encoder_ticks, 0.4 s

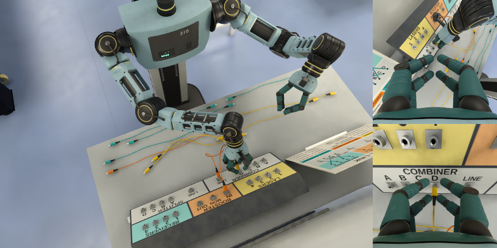R joints 64 -8 -55 62 27 -89 141, 611 61 100, 45 4 -89, 2 -100 -3, 19, tips 19 -17 131, 19 18 131, -19 11 128, -19 -14 129. L joints 52 44 -9 100 87 -101 66, 526 239 299, 36 -61 -71, -86 -50 0, 5, tips 19 12 130, 19 -10 129, -19 -9 129, -19 9 129. Torso joints 641. Base. Camera 767 -188 1075, -37 12 -92, 37 93 -3
2779,1963,1424,2752,2358,1036,3647,19,19,-17,131,19,18,131,-19,11,128,-19,-14,129,2644,2552,1940,3183,3034,897,2801,5,19,12,130,19,-10,129,-19,-9,129,-19,9,129,641,0,0,2048

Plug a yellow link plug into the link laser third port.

2800,1943,1436,2804,2360,960,3675,19,19,-17,131,19,18,131,-19,17,131,-19,-16,130,2643,2553,1941,3183,3035,897,2801,14,19,15,131,19,-15,131,-19,-15,131,-19,15,131,641,0,0,2048
